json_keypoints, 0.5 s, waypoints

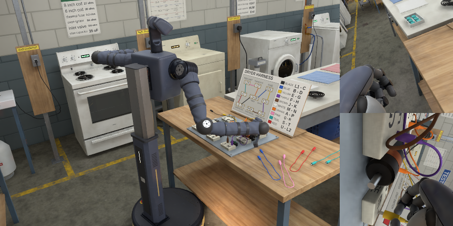R 408 -510 50, 89 -2 -46, 4 100 4, 0, tips 18 35 107, 18 55 109, 6 45 62, -10 43 56, -22 41 51. L 319 432 271, -6 -33 -94, -99 17 0, 13, tips 17 -27 106, 18 -67 108, 6 -44 74, -10 -40 66, -21 -39 60. Base. Camera -1026 -1407 865, 58 72 -38, 75 -65 -8
{"right": {"points": [301.0, -507.7, 104.7, 407.3, -520.0, 49.5, 408.1, -499.5, 50.3], "thumb": [17.6, 34.8, 106.6], "index": [18.5, 55.5, 108.8], "middle": [6.4, 45.0, 62.5], "ring": [-10.1, 42.9, 55.8], "little": [-21.7, 41.4, 51.0]}, "left": {"points": [326.1, 471.8, 383.9, 302.7, 434.6, 271.0, 335.7, 429.0, 271.0], "thumb": [17.2, -26.8, 106.4], "index": [17.6, -66.8, 108.0], "middle": [6.3, -43.6, 74.5], "ring": [-10.1, -39.7, 65.8], "little": [-21.5, -39.1, 59.8]}, "base": [0.0, 0.0, 0.000]}

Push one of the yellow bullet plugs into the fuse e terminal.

{"right": {"points": [300.4, -507.7, 97.0, 406.8, -519.6, 41.9, 407.5, -499.7, 42.6], "thumb": [20.6, 58.7, 89.7], "index": [24.5, 32.5, 88.8], "middle": [6.4, 45.0, 62.4], "ring": [-10.6, 42.6, 55.9], "little": [-21.0, 40.5, 51.7]}, "left": {"points": [326.2, 471.9, 383.9, 302.7, 434.7, 271.0, 335.7, 429.1, 270.9], "thumb": [17.2, -26.6, 106.2], "index": [17.6, -67.0, 108.0], "middle": [6.3, -43.7, 74.2], "ring": [-10.2, -39.8, 64.9], "little": [-20.7, -39.1, 59.3]}, "base": [-0.2, 0.0, 0.000]}
